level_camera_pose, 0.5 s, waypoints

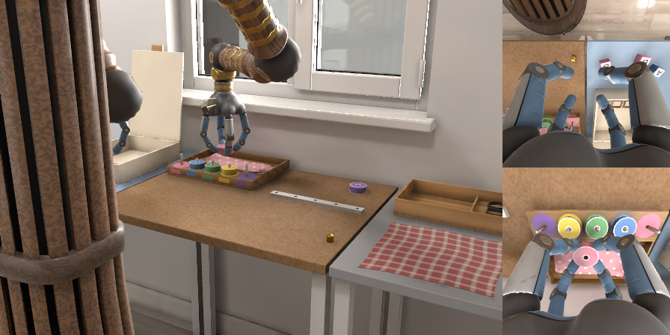R -84 456 1648, 0 100 0, -26 0 97, 44, tips 0 -32 178, 32 0 178, 0 32 178, -32 0 178. L -433 411 1472, 0 100 0, -96 0 -26, 70, tips 0 45 179, 45 0 178, 0 -45 179, -45 0 179. Base. Camera 560, 0 30 95, 100 0 0
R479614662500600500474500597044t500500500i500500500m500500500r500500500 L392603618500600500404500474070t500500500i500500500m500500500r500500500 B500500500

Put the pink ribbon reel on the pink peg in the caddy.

R443615672500600500474500596030t500511495i485500493m500484493r516500493 L391603618500600500404500474070t500501500i499500500
